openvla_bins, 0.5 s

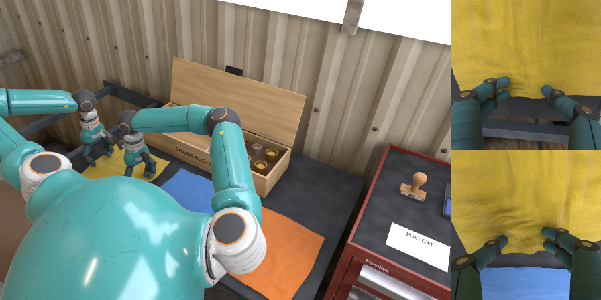R -286 103 1105, -2 79 61, 54 -51 67, 51, tips 0 -36 145, 12 31 146, -12 34 146. L -453 28 1177, -2 78 62, -48 54 -69, 47, tips 0 33 146, 12 -31 147, -12 -32 146. Base. Camera 789, 2 -78 -62

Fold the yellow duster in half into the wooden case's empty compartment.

128 128 128 128 128 128 73 128 139 127 128 116 126 128 117 127 127 133 124 128 122 124 86 128 128 128 128 128 128 128 129 128 128 128 128
